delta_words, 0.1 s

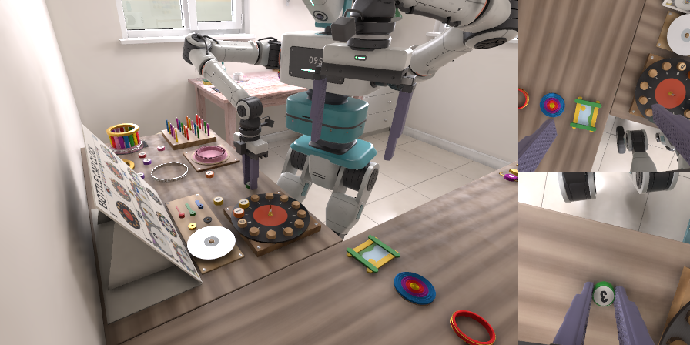R -24 522 856, 0 100 0, 57 0 -82, 28. L 172 220 508, 0 100 0, -82 0 57, 128. Base. Camera 537, 0 49 87, 100 -1 0

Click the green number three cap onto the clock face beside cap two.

R up 5 tipaway 0 close 10 L right 0 B500500500
